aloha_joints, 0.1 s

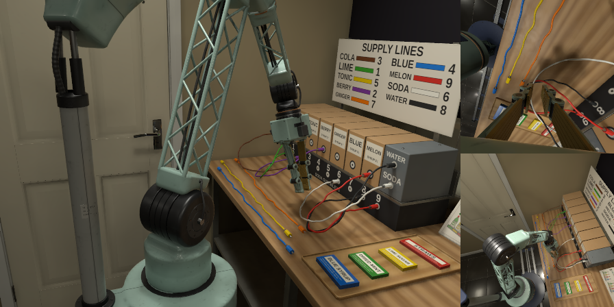R joints 54 17 128 -29 43 128, 240 -482 133, -31 -13 -94, 35 -94 2, 25. Torso joints 24. Base. Camera -791 156 638, 89 -32 -32, -33 -94 2
[0.948, 0.294, 2.236, -0.499, 0.754, 2.232, 0.14, 0.024, 0.000, 0.000, 0.000]

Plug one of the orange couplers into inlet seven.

[0.977, 0.308, 2.250, -0.464, 0.777, 2.340, 0.14, 0.024, 0.000, 0.000, 0.000]
